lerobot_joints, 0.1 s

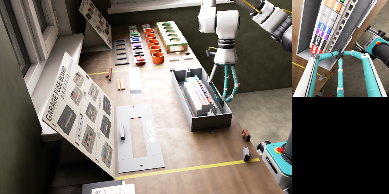R joints 147 25 -115 109 -56 64 71, 490 59 67, 2 20 -98, -100 1 -2, 17, tips 0 -13 201, 14 8 200, -14 8 199. Torso joints 132. Base. Camera 856 874 666, -6 -83 -56, -99 12 -6
{"j1.pos": 146.6, "j2.pos": 25.1, "j3.pos": -114.7, "j4.pos": 108.5, "j5.pos": -56.1, "j6.pos": 63.5, "j7.pos": 71.0, "grip.pos": 10, "thumb_x.pos": 0.0, "thumb_y.pos": -13.0, "thumb_z.pos": 201.4, "index_x.pos": 13.6, "index_y.pos": 8.1, "index_z.pos": 200.0, "middle_x.pos": -13.7, "middle_y.pos": 8.1, "middle_z.pos": 199.4, "t1.pos": 132.0, "forward.pos": 0.0, "left.pos": 0.0, "turn_left.pos": 0.0}

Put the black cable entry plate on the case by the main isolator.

{"j1.pos": 146.3, "j2.pos": 25.0, "j3.pos": -114.9, "j4.pos": 108.8, "j5.pos": -56.6, "j6.pos": 63.1, "j7.pos": 71.2, "grip.pos": 1, "thumb_x.pos": 0.0, "thumb_y.pos": -1.2, "thumb_z.pos": 197.5, "index_x.pos": 13.7, "index_y.pos": 0.4, "index_z.pos": 198.9, "middle_x.pos": -13.6, "middle_y.pos": 0.3, "middle_z.pos": 198.1, "t1.pos": 132.0, "forward.pos": 0.0, "left.pos": 0.0, "turn_left.pos": 0.0}
